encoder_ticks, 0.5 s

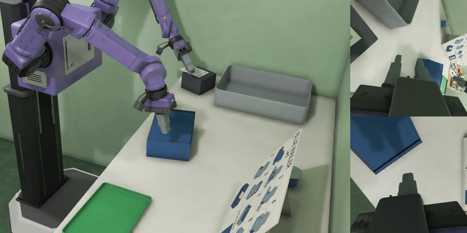R joints 144 16 21 98 -23 -47 -42, 572 -179 905, 25 7 -97, 97 -9 24, 0. L joints 164 17 -27 134 -93 46 76, 472 313 901, 70 -40 -60, 21 -68 70, 30. Torso joints 649. Base. Camera 1028 -1306 1670, -30 81 -51, 92 39 7
3691,2226,2288,3166,1786,1511,1568,0,3912,2242,1736,3578,988,2566,2912,30,649,0,0,2048

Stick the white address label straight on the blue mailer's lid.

3692,2226,2288,3166,1786,1511,1569,0,3833,2231,1414,3628,851,2957,2919,30,649,0,0,2048
